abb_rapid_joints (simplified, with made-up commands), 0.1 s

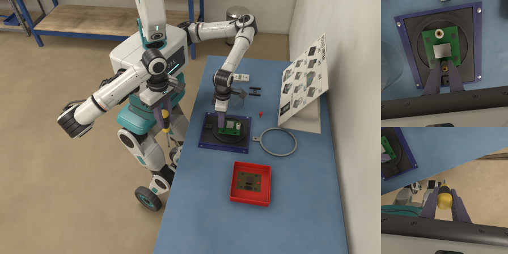R joints 137 59 -93 112 -52 114 -113, 320 -270 288, 0 1 -100, -11 -99 -1, 29. L joints 108 15 -104 102 -75 78 -74, 395 15 59, 0 0 -100, 38 -92 0, 17. Torso joints 323. Base. Camera 829 -788 1057, -40 53 -75, 82 56 -5
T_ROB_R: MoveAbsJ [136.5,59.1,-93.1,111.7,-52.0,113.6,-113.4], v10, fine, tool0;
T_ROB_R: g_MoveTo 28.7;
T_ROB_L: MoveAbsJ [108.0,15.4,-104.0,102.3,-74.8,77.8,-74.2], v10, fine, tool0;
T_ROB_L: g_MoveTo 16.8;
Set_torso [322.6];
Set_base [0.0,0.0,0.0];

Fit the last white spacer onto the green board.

T_ROB_R: MoveAbsJ [136.5,59.1,-93.1,111.6,-52.0,113.6,-113.4], v10, fine, tool0;
T_ROB_R: g_MoveTo 0.0;
T_ROB_L: MoveAbsJ [107.7,15.4,-104.2,102.4,-75.1,77.6,-74.1], v20, fine, tool0;
T_ROB_L: g_MoveTo 40.8;
